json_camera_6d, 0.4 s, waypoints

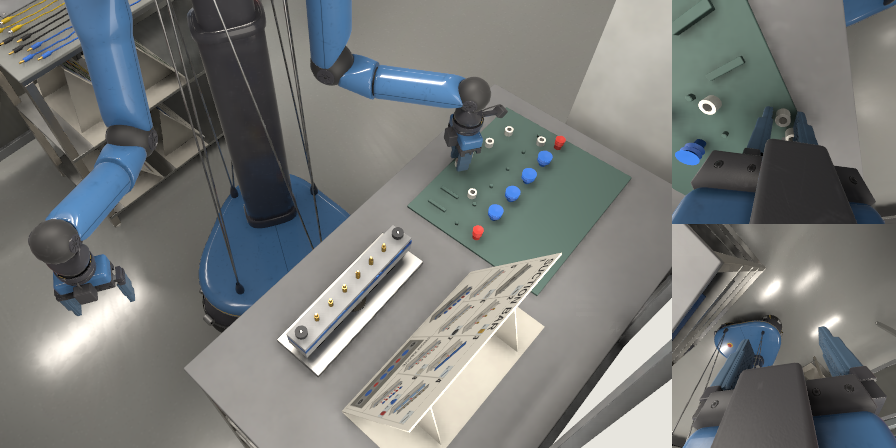R -457 150 1189, 4 54 84, -96 25 -11, 94. L 305 -159 1491, 4 54 84, -22 -82 53, 32. Base. Camera 1207, -4 -54 -84
{"right": {"position": [-0.457, 0.150, 1.189], "rotation": [0.273, 0.803, -0.530, -0.961, 0.252, -0.115], "gripper": 0.094}, "left": {"position": [0.305, -0.159, 1.491], "rotation": [-0.974, 0.211, -0.085, -0.223, -0.815, 0.535], "gripper": 0.032}, "base": [0.000, 0.000, 0.000]}

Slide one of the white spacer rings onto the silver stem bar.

{"right": {"position": [-0.457, 0.150, 1.190], "rotation": [0.273, 0.803, -0.530, -0.961, 0.252, -0.115], "gripper": 0.094}, "left": {"position": [0.305, -0.157, 1.492], "rotation": [-0.974, 0.209, -0.089, -0.224, -0.817, 0.531], "gripper": 0.015}, "base": [0.000, 0.000, 0.000]}
